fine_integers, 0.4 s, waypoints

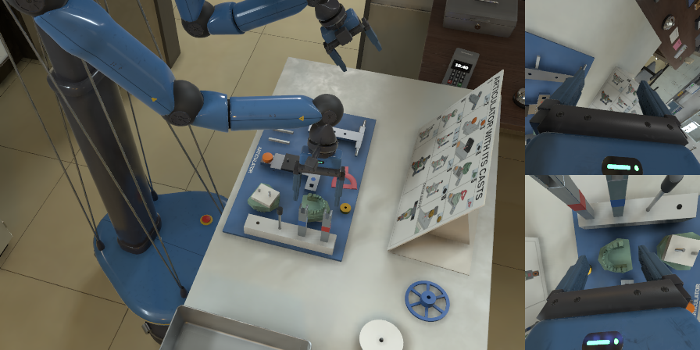R 563 -69 79, 8 -38 -92, -98 -21 0, 88. L 540 322 203, 56 13 -82, 72 42 56, 94. Base. Camera 769 -832 1157, -26 56 -78, 92 39 -2
56316,-6854,7880,22244,-17936,4499,8833,53987,32224,20345,13726,22627,5860,9400,0,0,0

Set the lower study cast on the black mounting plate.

56278,-6888,3643,22240,-17948,4531,8833,53988,32233,20344,13726,22627,5859,9400,-6,-5,-1
